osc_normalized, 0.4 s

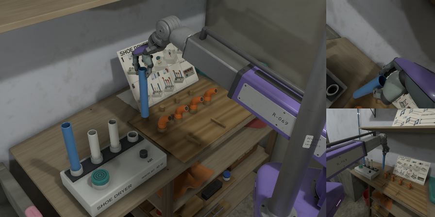R 404 653 323, 1 0 -100, 46 89 1, 24, tips 15 26 122, 24 65 122, 6 65 123, -8 29 64, -17 31 56. Base. Camera -578 339 918, 78 19 -60, 23 -97 0

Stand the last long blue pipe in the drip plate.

[-0.463, 0.104, 0.002, -0.005, -0.008, 0.088, 0.81, 0.000, 0.000, 0.000, 0.000, 0.000, 0.000, 0.000, 0.000, 0.000, 0.000, 0.000, 0.000, 0.000, 0.000, 0.000, 0.000, 0.000, 0.000]
